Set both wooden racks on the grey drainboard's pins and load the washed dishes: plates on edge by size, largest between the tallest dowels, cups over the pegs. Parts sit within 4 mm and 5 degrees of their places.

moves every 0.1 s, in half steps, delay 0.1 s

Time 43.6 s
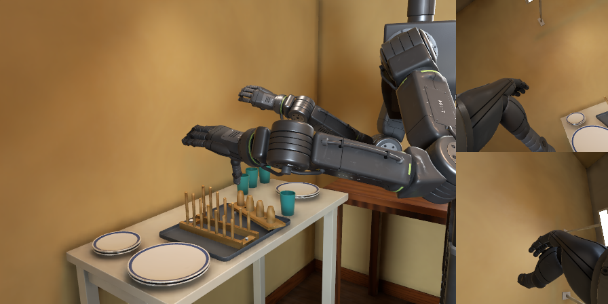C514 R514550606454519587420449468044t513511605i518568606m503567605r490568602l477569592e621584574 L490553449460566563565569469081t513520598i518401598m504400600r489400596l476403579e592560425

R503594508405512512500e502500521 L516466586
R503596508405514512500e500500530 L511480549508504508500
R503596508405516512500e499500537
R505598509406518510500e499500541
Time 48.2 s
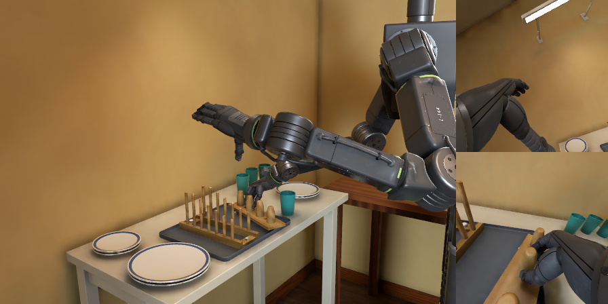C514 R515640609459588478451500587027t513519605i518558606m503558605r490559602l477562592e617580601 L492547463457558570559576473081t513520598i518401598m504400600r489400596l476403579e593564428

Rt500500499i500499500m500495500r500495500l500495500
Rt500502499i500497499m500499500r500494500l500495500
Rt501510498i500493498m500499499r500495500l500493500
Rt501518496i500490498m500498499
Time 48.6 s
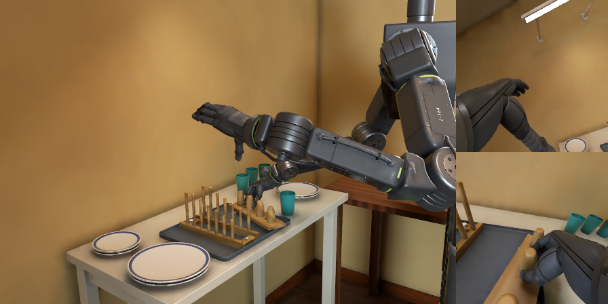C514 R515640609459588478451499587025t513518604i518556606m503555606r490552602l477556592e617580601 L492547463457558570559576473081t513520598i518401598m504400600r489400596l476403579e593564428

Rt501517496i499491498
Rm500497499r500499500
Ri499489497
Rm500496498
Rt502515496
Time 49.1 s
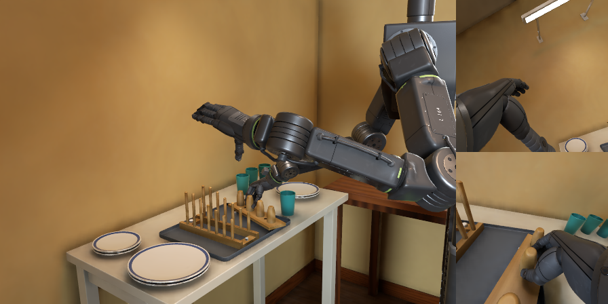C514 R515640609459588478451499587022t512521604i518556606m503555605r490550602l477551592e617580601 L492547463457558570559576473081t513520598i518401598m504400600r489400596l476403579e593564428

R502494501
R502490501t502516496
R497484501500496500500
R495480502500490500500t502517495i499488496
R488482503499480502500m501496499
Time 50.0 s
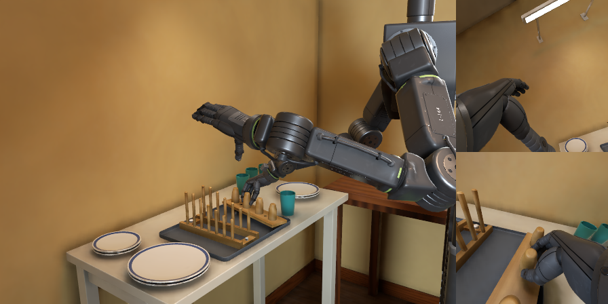C514 R511636609464588470436500577022t512521604i518556606m504555605r490550602l477551592e614577607 L492547463457558570559576473081t513520598i518401598m504400600r489400596l476403579e593564428

R473494507500464500500
R482494507499474502500
hold
hold
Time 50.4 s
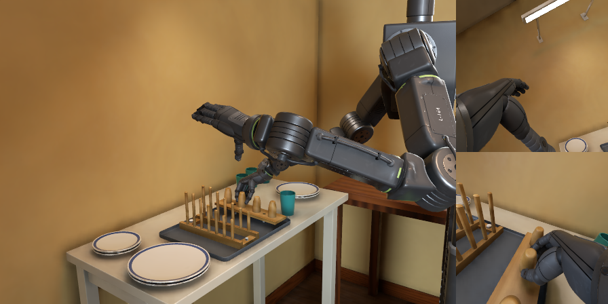C514 R507636610469588465425500566022t512521604i518556606m503555605r490550602l477551592e610572612 L492547463457558570559576473081t513520598i518401598m504400600r489400596l476403579e593564428

R502496501500498500500
hold
hold
Rt505520494
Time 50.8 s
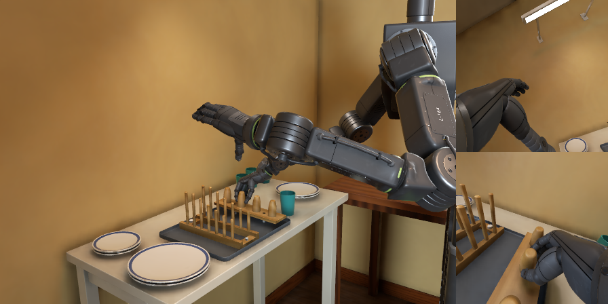C514 R507636610469588465424500565022t512521604i518556606m503555605r490550602l477551592e609572613 L492547463457558570559576473081t513520598i518401598m504400600r489400596l476403579e593564428

R504504502499502497500
R504512502497506492500
R504520502496508489500
R502522501495506491500
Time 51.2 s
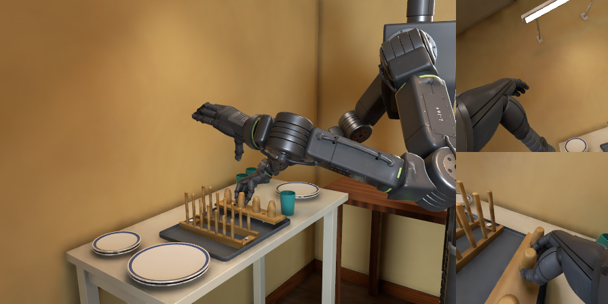C514 R507638610471589464425503567022t513521605i518556606m503555605r490550602l477551592e608572612 L492547463457558570559576473081t513520598i518401598m504400600r489400596l476403579e593564428

R504524502
R504524500
R504522500
hold
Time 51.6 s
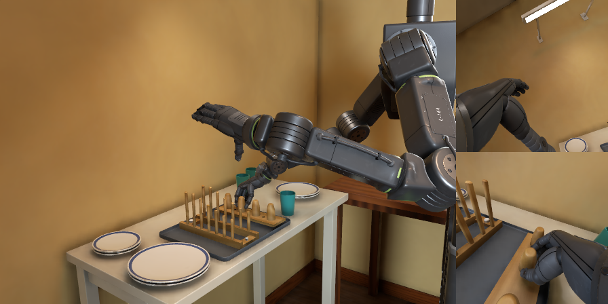C514 R507642610472589463426505568022t513521604i519557606m503555605r490550602l477551592e606572610 L492547463457558570559576473081t513520598i518401598m504400600r489400596l476403579e593564428

hold
hold
hold
R503488499
R503474499
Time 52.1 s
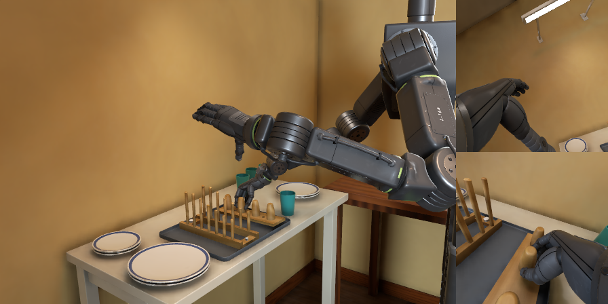C514 R507642610472589463426505568022t514522604i519557606m503556605r490550602l477551592e605572610 L492547463457558570559576473081t513520598i518401598m504400600r489400596l476403579e592564428

R503472499
R504478502
hold
R504494502
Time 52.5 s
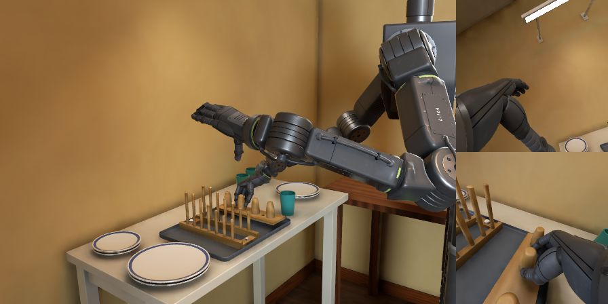C514 R507639610473589464426505568022t514521604i519557606m503556605r490550602l477551592e607572611 L492547463457558570559576473081t513520598i518401598m504400600r489400596l476403579e593564428

hold
hold
R504500502502498501500
R504504502503496503500
R505508502503494503500
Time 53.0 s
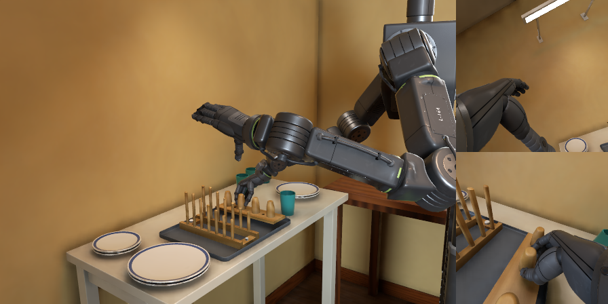C514 R507639610473589464426505567022t513521604i519557606m503556605r490550602l477551592e607572611 L492547463457558570559576473081t513520598i518401598m504400600r489400596l476403579e593564428

R504514502
R504518502
R502520501i498485495
R504514502
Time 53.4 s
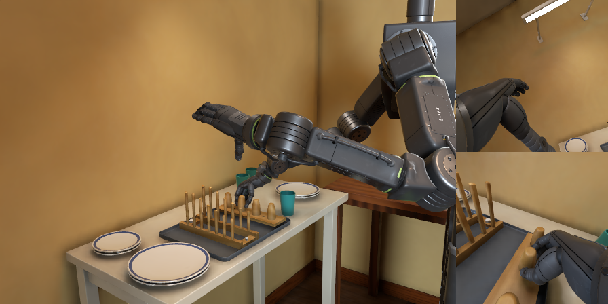C514 R507641610472589464425503566022t514521604i519557606m503555605r490550602l477551592e606572610 L492547463457558570559576473081t513520598i518401598m504400600r489400596l476403579e593564428

R504508502
hold
hold
hold
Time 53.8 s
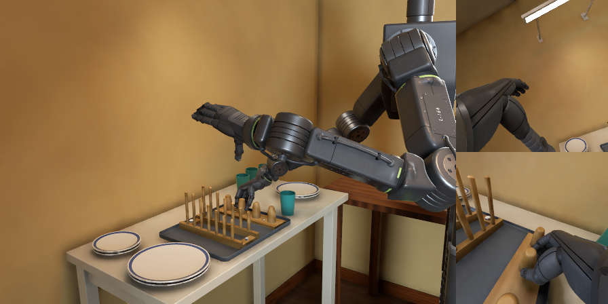C514 R507643610472589464424503565023t513520605i518557606m503556605r490550602l477551592e606572610 L492547463457558570559576473081t513520598i518401598m504400600r489400596l476403579e593564428

Rt501510498i500493499m500497500
Rt499500500i500499500m500499500
Rt500499500i500501500m500501500r500501500l500501500
Rt500499500i500501500m500502500r500502500l500502500
Rt500498500i500502500m500503500r500503500l500503500
Rt500497500i500502500m500503500r500504500l500504500
Rt500492500i500508499m500508500r500509500l499512500
Rt500492500i500509499m500509500r500514500l499514500
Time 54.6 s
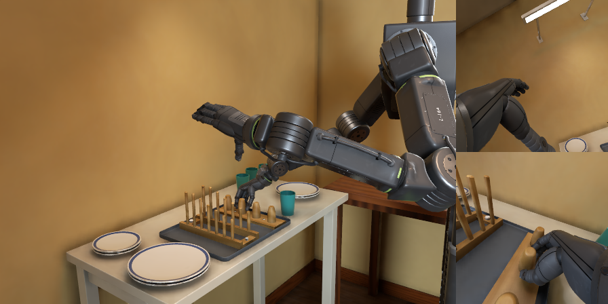C514 R507643610472589464425503566029t513518605i518560606m503559605r490553602l477555592e606572610 L492547463457558570559576473081t513520598i518401598m504400600r489400596l476403579e593564428

Rt500494500i500507500r500513500l500512500
Rt500498500i500503500l501507500
hold
hold
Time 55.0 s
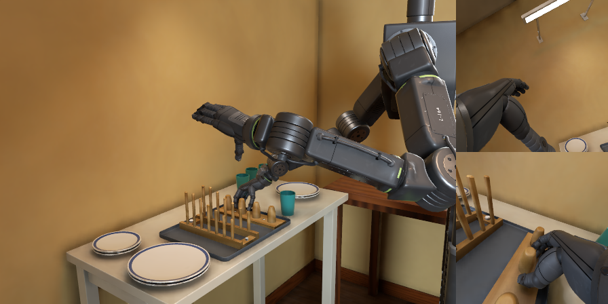C514 R507643610472589464425503566044t513511605i518568606m503567605r490567602l477570592e606572610 L492547463457558570559576473081t513520598i518401598m504400600r489400596l476403579e593564428

Rr500501500
R502494501
R502482501e505494513
R502464501
R502446501499500502500
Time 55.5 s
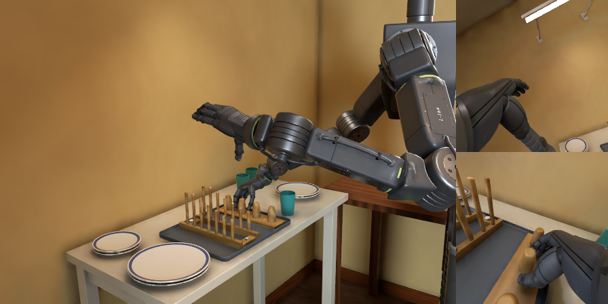C514 R507641611472589464425503566044t513511605i518568605m503567605r490568602l477570592e607571611 L492547463457558570559576473081t513520598i518401598m504400600r489400596l476403579e593564428

R503432499
R504436500
R503456499
hold
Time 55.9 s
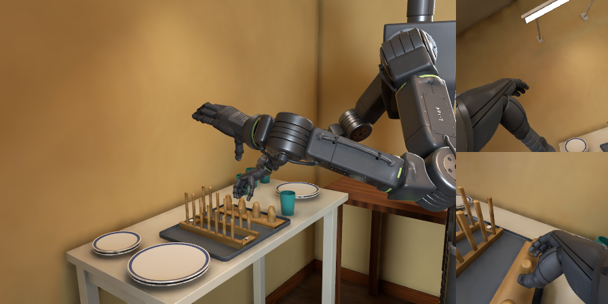C514 R507631610472589464425503566044t513511605i518568605m503567605r490568602l477570592e610571615 L492547463457558570559576473081t513520598i518401598m504400600r489400596l476403579e593564428

hold
hold
hold
R526498529509498495500t500503500i500497500m500497500r500497500l500499500
R552498556518496488500t500509500i500492500m500492500r500491500l500493500
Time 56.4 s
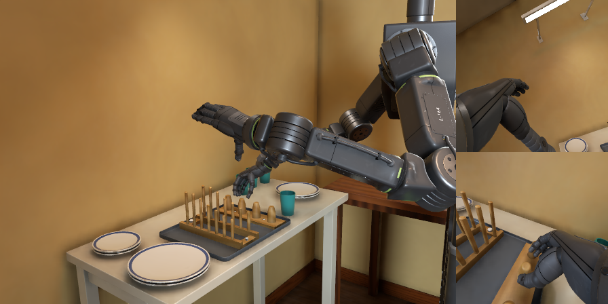C514 R507630610472589464425503566044t513511605i518568605m503567605r490568602l477570592e611571616 L492547463457558570559576473081t513520598i518401598m504400600r489400596l476403579e593564428

R577498587529494484500t500512500i500488500m500488500r500488500l500490500
R590498602535492481500t500502500i500499500m500499500r500494500l500493500
R599500612538492480500t500509498i500495499m500498499r500495500l500493500e565472566
R604500616540492479500t500503500i500496500m500496500l500499500e566466564
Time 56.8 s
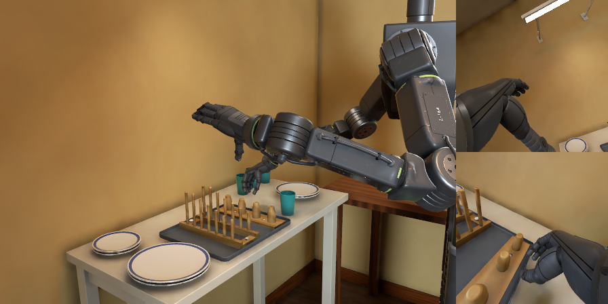C514 R519631624481595477423499563028t513519605i518560606m503560605r490558602l477561592e620568625 L492547463457558570559576473081t513520598i518401598m504400600r489400596l476403579e593564428

R606500620543492478500t500504499i500496500m500498500l500497500
R609502619543490478500t501509498i500494499m500497500
R611502620543492478500t500499500i500499500m501500500
R610502621543492478500t500505499i500496499m500498499
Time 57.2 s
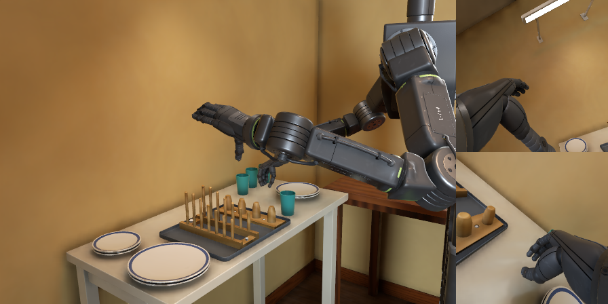C514 R536631644493600500419495559016t513527603i518554605m503557605r490556602l477558592e631563634 L492547463457558570559576473081t513520598i518401598m504400600r489400596l476403579e593564428

R608502621542492479500t499496501i500501500m500498500
R608502621544492480500t500503500i500498500m500499500e557462534
R608502621544492480500t501509498i500495499m500497500
R607504618546492481500t500500501i500501500m501500500
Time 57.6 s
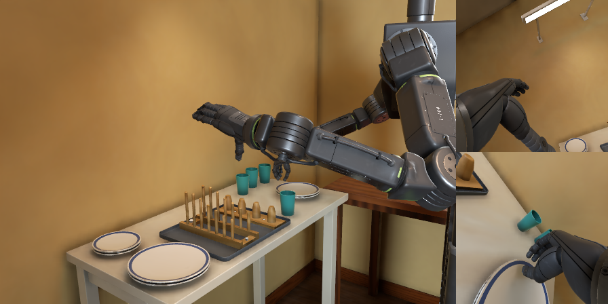C514 R554631664504597523416490553015t513527604i518553605m503555605r490556602l477557592e641557640 L492547463457558570559576473081t513520598i518401598m504400600r489400596l476403579e593564428

R604508614543492482500t499495501m500500501
R599516608542492484500i500504501
R584530588538492484500
R567544567534492487500
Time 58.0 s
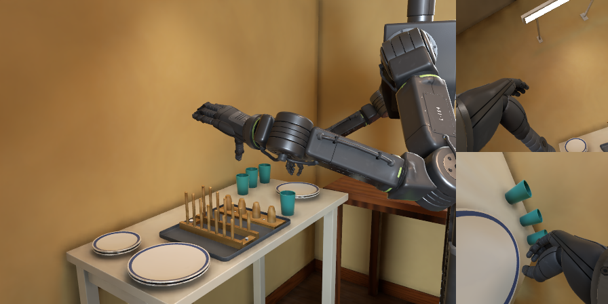C514 R570633683511588546412487547017t512525604i518554605m503555606r490556602l477557592e648554641 L492547463457558570559576473081t513520598i518401598m504400600r489400596l476403579e592564428

R539538539524496491500m500500499
R520522520513498495500
hold
hold
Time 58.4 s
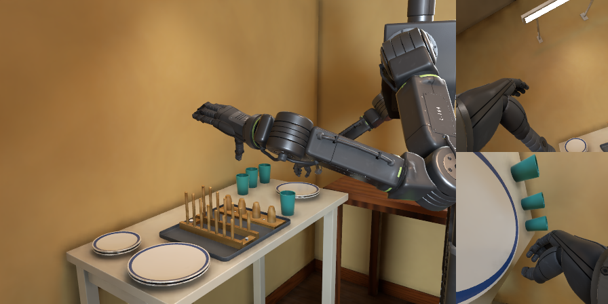C514 R577638690514581557411486542018t512524604i518555605m503555605r490556602l477557592e647557639 L492547463457558570559576473081t513520598i518401598m504400600r489400596l476403579e592564428

hold
hold
R501514498
R498528495
R496534489502500501500
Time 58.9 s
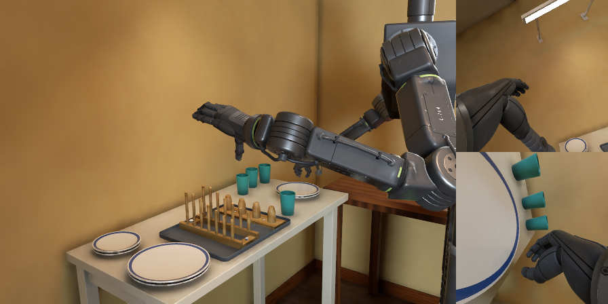C514 R577639690514581557411486542018t512524604i518555605m503555605r490556602l477557592e646559638 L492547463457558570559576473081t513520598i518401598m504400600r489400596l476403579e592564428

R492528483
R488518477
R486510472e487508494
R481504465
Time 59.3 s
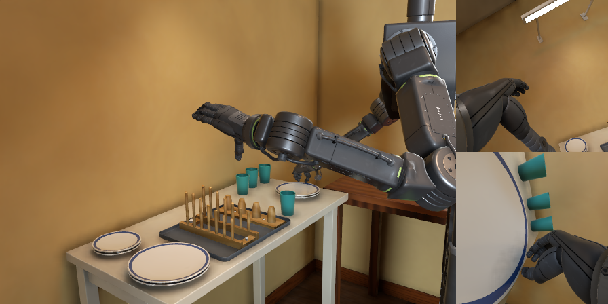C514 R575643688514580558411485542018t512524604i518555605m503555605r490556602l477557592e644562635 L492547463457558570559576473081t513520598i518401598m504400600r489400596l476403579e592564428

R480502462t501500500
R482500468
R486492476
R493478486498498499500t502500500
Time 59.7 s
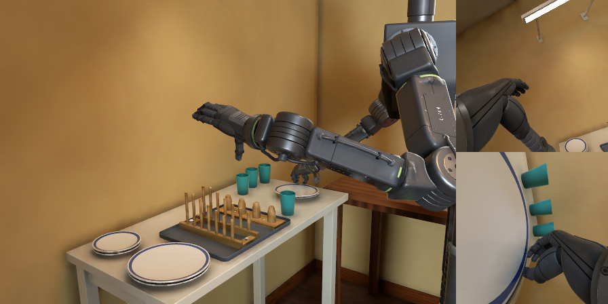C514 R572644683514580558411485542018t512524604i518555605m503555605r490556602l477557592e643563635 L492547463457558570559576473081t513520598i518401598m504400600r489400596l476403579e592564428

R497462492495494496500
R498448490490484489500
R491442481482472481500t499500500
R482448461474458469500t499500500
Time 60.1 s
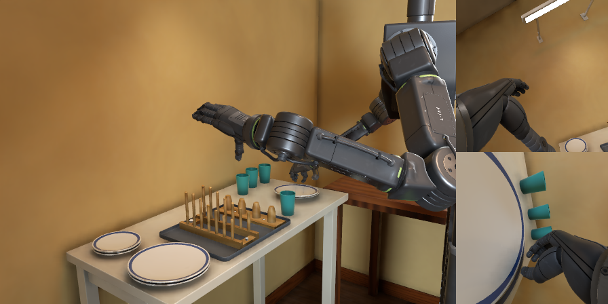C514 R571638681514582556408490539018t513524604i518555605m503555605r490556602l477557592e646557639 L492547463457558570559576473081t513520598i518401598m504400600r489400596l476403579e593564428

R471460441468446459500
R462476424466438450500
R456486412468434444500
R452494406472432439500
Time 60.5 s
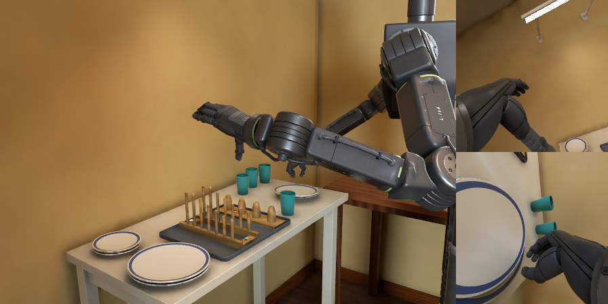C514 R566633671519586547402516511018t512524604i518555605m503555605r490556602l477557592e641548646 L492547463457558570559576473081t513520598i518401598m504400600r489400596l476403579e592564428

R450496401476432437500
R449498398481432435500
R449500398488432433500
R451502399494432434500
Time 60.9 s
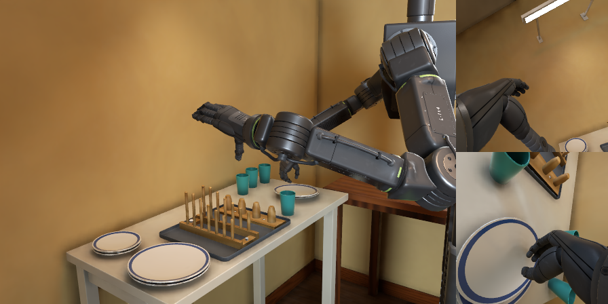C514 R559632656532583546416547473018t512524604i518555605m503555605r490556602l477557592e625547644 L492547463457558570559576473081t513520598i518401598m504400600r489400596l476403579e593564428

R453508405500434436500
R460518419504440443500
R469528436507448450500
R483524460507464466500
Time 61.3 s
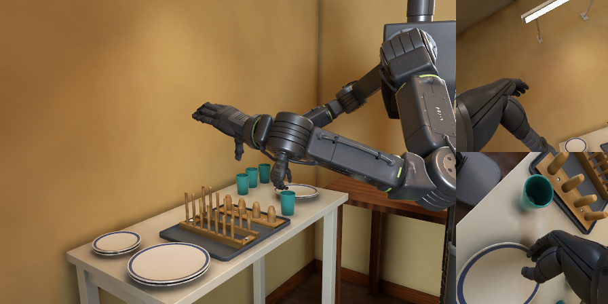C514 R552634642540570559452571448018t512524604i518555605m503555605r490556602l477557592e606551634 L492547463457558570559576473081t513520598i518401598m504400600r489400596l476403579e593564428

hold
hold
R503500499
hold
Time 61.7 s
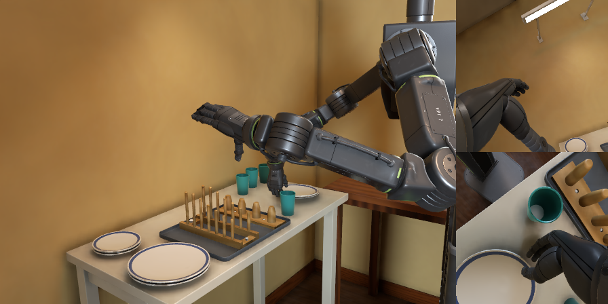C514 R550636638540564565467577445018t512524604i518555605m503555605r490556602l477557592e601552630 L492547463457558570559576473081t513520598i518401598m504400600r489400596l476403579e593564428

hold
R507516503
R515532507502498501500
R520540513
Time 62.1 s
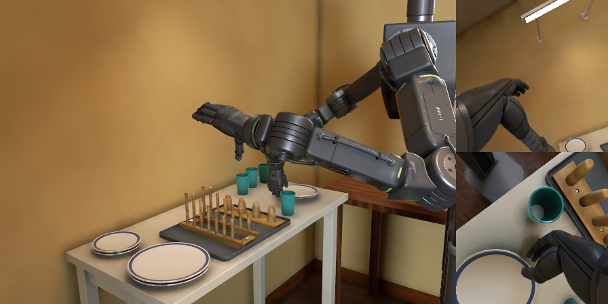C514 R550637639540564565466577445018t512524604i518555605m503555605r490556602l477557592e601553630 L492547463457558570559576473081t513520598i518401598m504400600r489400596l476403579e593564428

R523536521
R525528528500500500500
R524518530
R516510523
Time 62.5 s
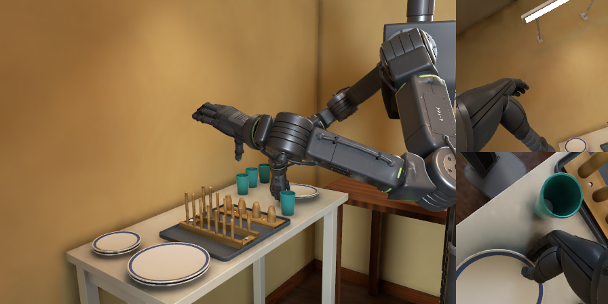C514 R554643642540564566467577446018t512524604i518555605m503555605r490556602l477557592e603555629 L492547463457558570559576473081t513520598i518401598m504400600r489400596l476403579e593564428

R511504514
hold
hold
hold
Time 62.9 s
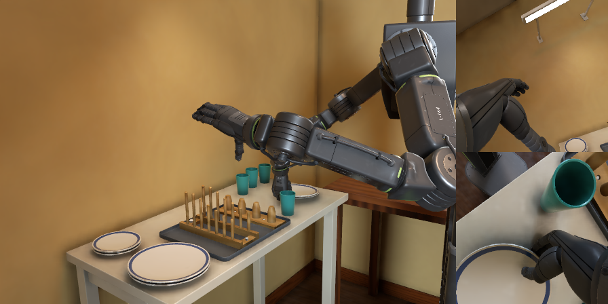C514 R555644644540564566467577446018t512524604i518555605m503555605r490556602l477557592e603555629 L492547463457558570559576473081t513520598i518401598m504400600r489400596l476403579e593564428

Rt500502500i500498500m500498500r500496500l500497500
Rt500504500i500495500m500496500r500494500l500494500
Rt500504500r500494500
Rt500504500i500495500m500496500r500494500l500494499
Rt500504500i500495500m500496500r500494500l500495499
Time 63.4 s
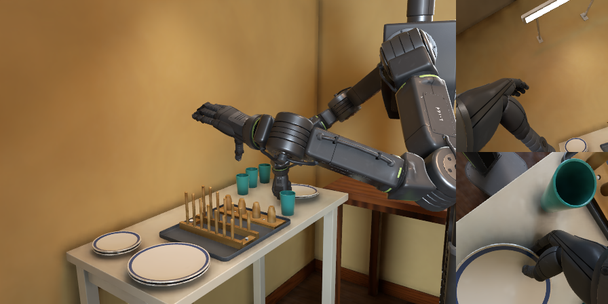C514 R555644644540564566467577446010t513528604i518550605m503551605r489549603l477552592e604555629 L492547463457558570559576473081t513520598i518401598m504400600r489400596l476403579e593564428

Rt500504500i500495500m500496500r500494500l500499500
Rt500504500i500495500m500496500r500495499l500501500
Rt500504500i500495500m500496500r500499499
Rt500499500i500499500m500496501
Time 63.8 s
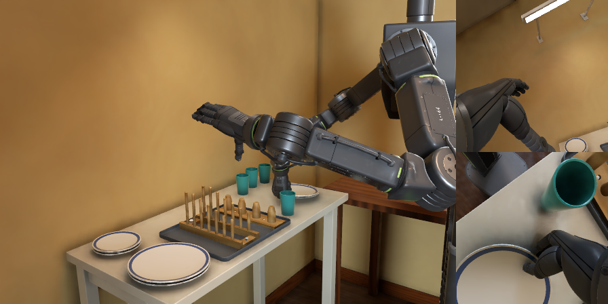C514 R555644644540564566467577446003t513530605i518546606m503546605r489545603l477551592e603555629 L492547463457558570559576473081t513520598i518401598m504400600r489400596l476403579e593564428

Rt500502499i500497499m500499500r500498499
Rt502519493i498488495m500497498r501497499l500499500
Rt505536482i498482491m501494495r501496498
R502498501t508545471i498478487m501491494r501495498l500498499
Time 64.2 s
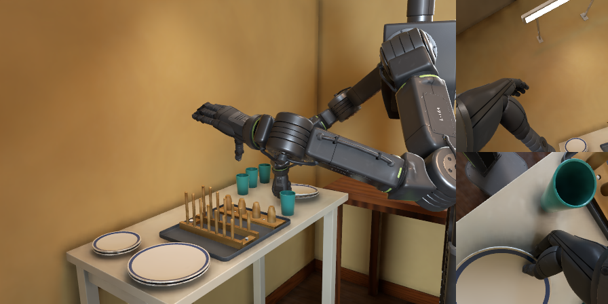C514 R555644644540563566467577446001t512529605i517542606m504543604r490543602l477550592e603555629 L492547463457558570559576473081t513520598i518401598m504400600r489400596l476403579e593564428

R502494501t508543472i499480488l501498499e498490505
R503484503497500501500i498479488m500490495
R505460509497500503500t506539474i498477488m499489494r501494497
R507434514493500506500r501493497
